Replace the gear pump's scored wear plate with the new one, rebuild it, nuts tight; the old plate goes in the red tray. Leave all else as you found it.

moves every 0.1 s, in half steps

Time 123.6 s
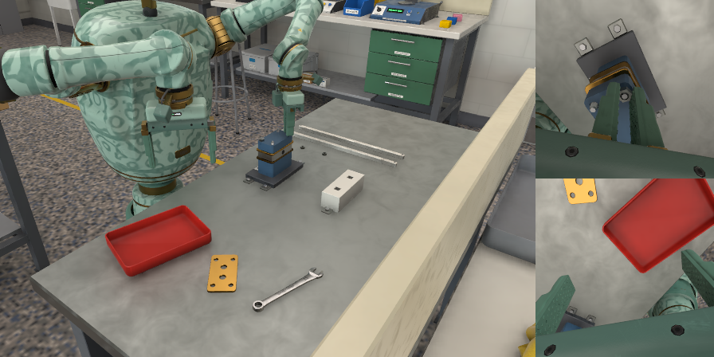C531 R457603447500600500401500485110e387552431 L517624528501600499534499406012e532538592

L501500502500432500500
hold
hold
hold
L501500502502502499513
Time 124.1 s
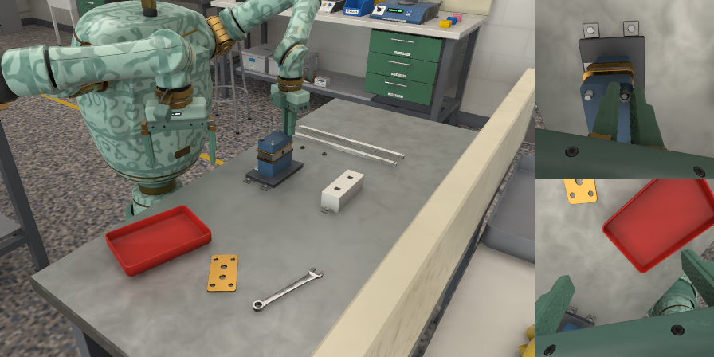C531 R457603447500600500401500485110e387552431 L517624528500600499560499420012e530535591

L500500500500512500500
L500500500500554500500
L498500501500596500500
L498500501499616498500
L498500501500620500500
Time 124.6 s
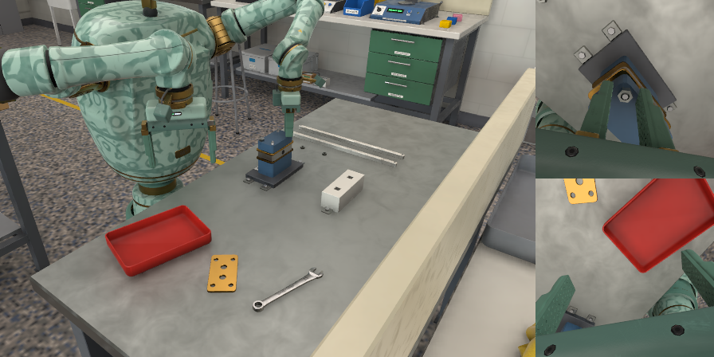C531 R457603447500600500401500485110e387552431 L517624528501600499493499400025e533541593

L500498500500620500500
L500498500500620500500
L500500500500618500500
L498500501500618500500
L498500501500620500500
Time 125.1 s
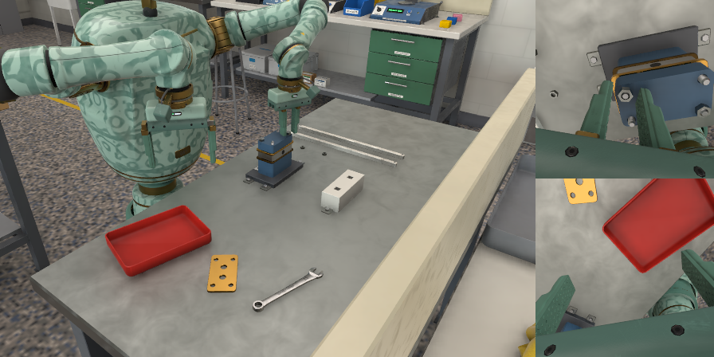C531 R457603447500600500401500485110e387552431 L517624528500600499407500462025e537552596

L498500501500620500500
L500500500500620500500
L500500500500620500500
L498500501500618500500
L499498503500618500500
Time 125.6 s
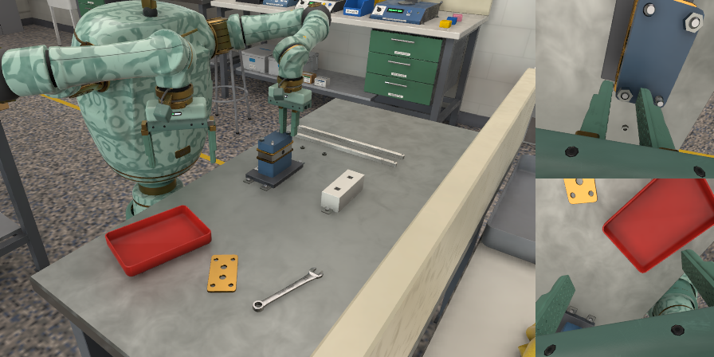C531 R457603447500600500401500485110e387552431 L517624528500600499426501567025e540561597

L501498502500620500500
L500500500500620500500
L498500501500620500500
L498500501500620500500
L500500500500618500500
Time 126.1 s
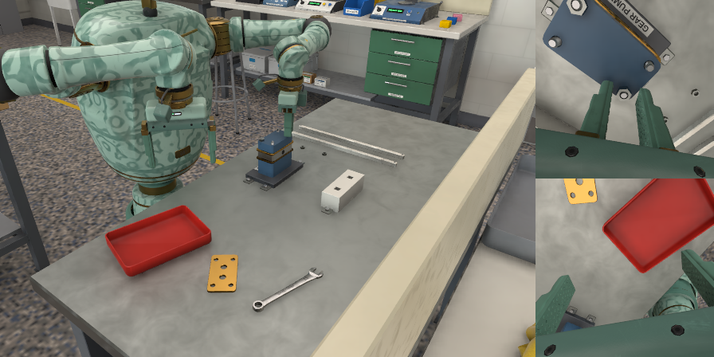C531 R457603447500600500401500485110e387552431 L517624528500600500528500596025e541570597

L500500500500618500500
L500500500500620500500
L498498501500620500500
L498498501498620501500
L500500500498618501500
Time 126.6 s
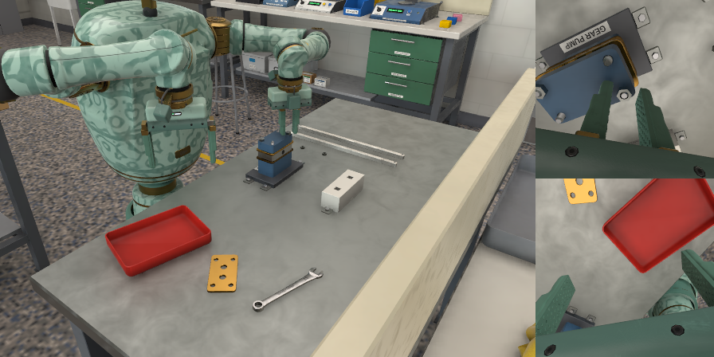C531 R457603447500600500401500485110e387552431 L517624528500600500599500517025e541579596

L500500500500618500500
L500500500500620500500
L498500501500620500500
L498500501500610500475
L498500501500570500500
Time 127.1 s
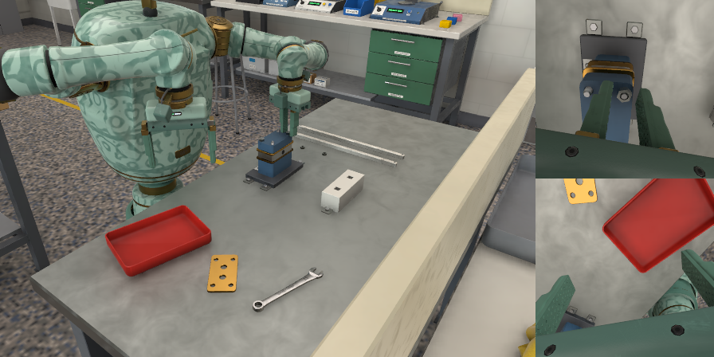C531 R457603447500600500401500485110e387552431 L517624528501600500564499423025e539588595

hold
hold
hold
L500498500
hold
hold
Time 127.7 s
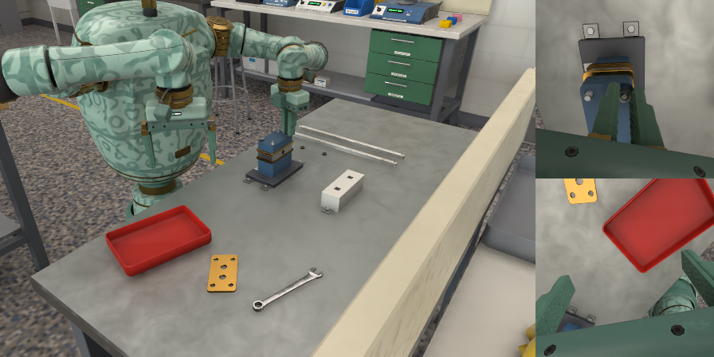C531 R457603447500600500401500485110e387552431 L517624528501600500560499420012e539589595

L500498500500492500500
L500498500500450500500
L500498500499406498500
L500498500499384498500
L500498500500380500500e503468505
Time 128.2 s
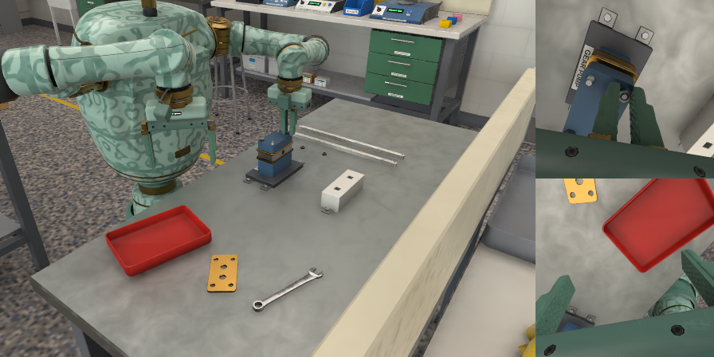C531 R457603447500600500401500485110e387552431 L517624528501600499594499467012e540583596

L500498500500380500500
L500498500500380500500
L500498500500382500500
L502498499502380499500
L502498499502380499500
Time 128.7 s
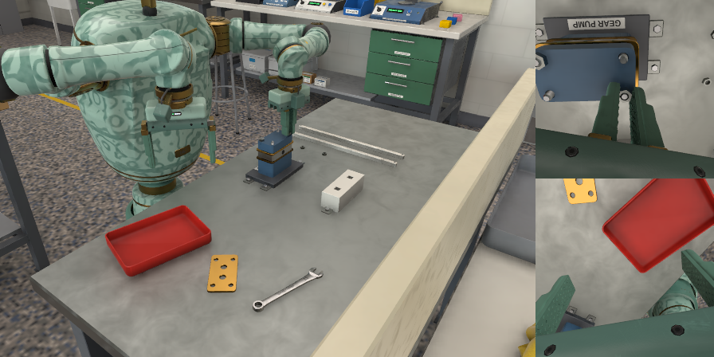C531 R457603447500600500401500485110e387552431 L517624528500600500571500570012e541574596

L502498499502380499500
L503498501499380498500
L503498501499380498500
L503498501502380499500
L501498502502380499500
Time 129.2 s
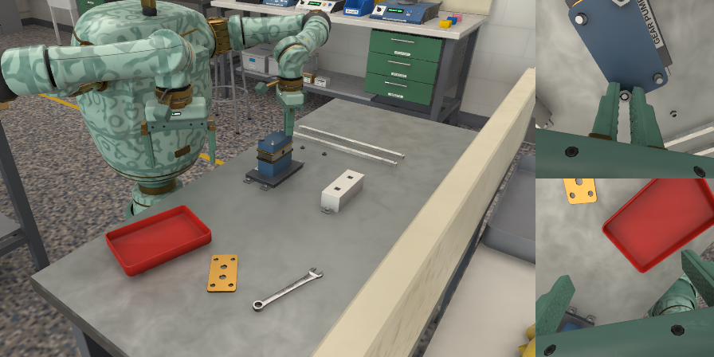C531 R457603447500600500401500485110e387552431 L517624528500600499467501594012e540565597

L501498502502382499500
L501498502502382499500
L501498502502380499500
L501498502500380500500
L501498502500380500500
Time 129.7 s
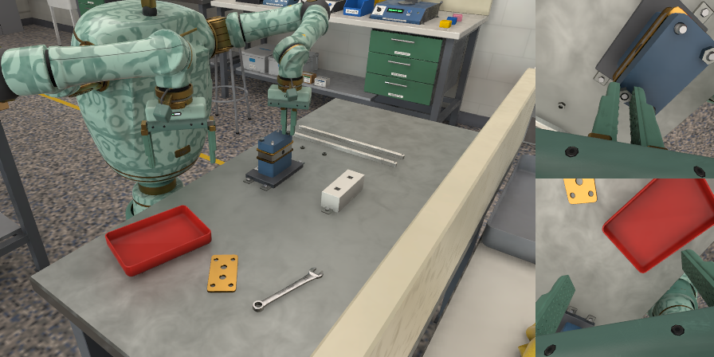C531 R457603447500600500401500485110e387552431 L517624528500600499401500511012e539556596

L501498502502380499500
L501498502502382499500
L501498502502382499500
L499498503500380500500
L499498503500380500500
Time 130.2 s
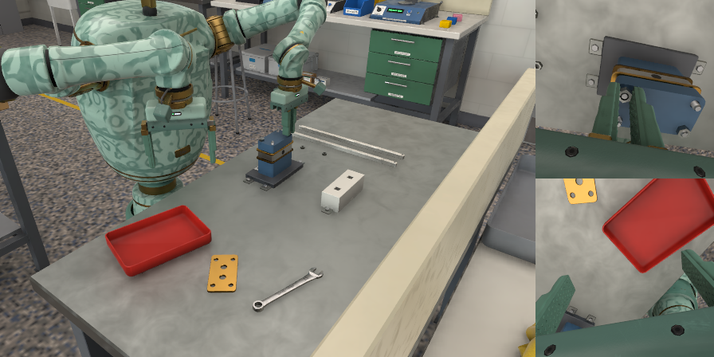C531 R457603447500600500401500485110e387552431 L517624528500600499447499415012e536547595

L499498503500382500500
L499498503502380499500
L499498503502380499500
L501498502500388500500
L501498502500430500500
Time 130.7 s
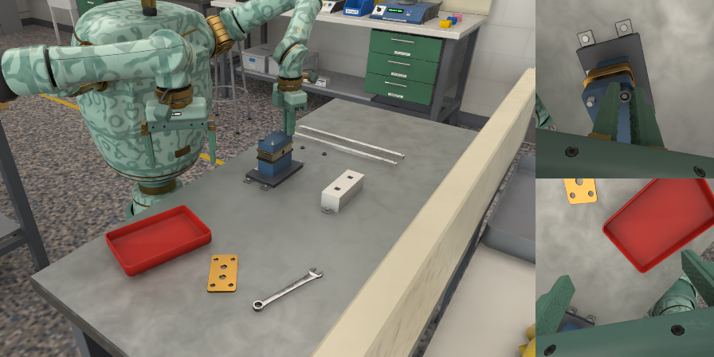C531 R457603447500600500401500485110e387552431 L517624528501600499551499414012e531536591

hold
hold
hold
L500498500500502500513
L500498500500512500500
